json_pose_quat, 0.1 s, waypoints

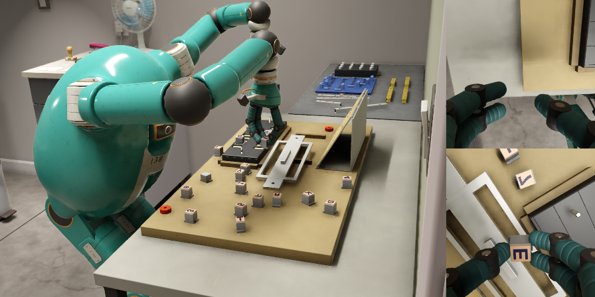R 465 -48 104, -1 2 -100, -88 48 1, 16, tips 0 -17 145, 12 16 146, -12 16 146. L 339 347 138, 1 0 -100, -10 -99 0, 27, tips 0 22 145, 12 -22 146, -12 -22 146. Base. Camera 806 -1202 539, -34 87 -36, 94 35 -6
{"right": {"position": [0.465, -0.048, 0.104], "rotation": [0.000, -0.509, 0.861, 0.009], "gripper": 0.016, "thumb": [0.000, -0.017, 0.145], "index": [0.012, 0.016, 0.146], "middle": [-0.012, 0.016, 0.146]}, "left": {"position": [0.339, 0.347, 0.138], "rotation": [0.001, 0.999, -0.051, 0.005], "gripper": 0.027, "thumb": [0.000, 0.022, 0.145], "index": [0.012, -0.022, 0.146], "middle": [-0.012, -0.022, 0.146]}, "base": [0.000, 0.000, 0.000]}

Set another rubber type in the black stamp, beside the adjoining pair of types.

{"right": {"position": [0.433, 0.020, 0.103], "rotation": [0.000, -0.668, 0.744, 0.014], "gripper": 0.001, "thumb": [0.000, -0.014, 0.144], "index": [0.012, 0.013, 0.146], "middle": [-0.012, 0.013, 0.146]}, "left": {"position": [0.339, 0.348, 0.138], "rotation": [-0.001, 0.998, -0.055, 0.005]}, "base": [0.000, -0.001, 0.000]}
